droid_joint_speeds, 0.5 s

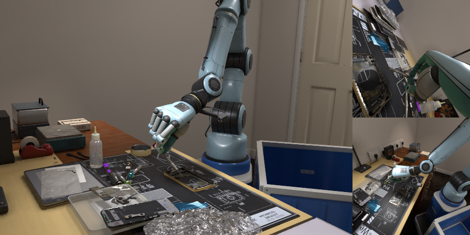R joints -80 -26 38 127 44 -26 -56, 408 471 75, 45 25 -86, 15 92 35, 0, tips 21 45 128, 22 65 130, 8 53 75, -12 51 66, -26 49 60. Camera 180 1314 361, 21 -96 -21, -98 -21 2

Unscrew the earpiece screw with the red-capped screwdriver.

[0.18, 0.12, -0.13, 0.02, 0.40, 0.27, 0.17, 1.00, 0.000, 0.000, 0.000, 0.000, 0.000, 0.000, 0.000, 0.000, 0.000, 0.000, 0.000, 0.000, 0.000, 0.000, 0.000]
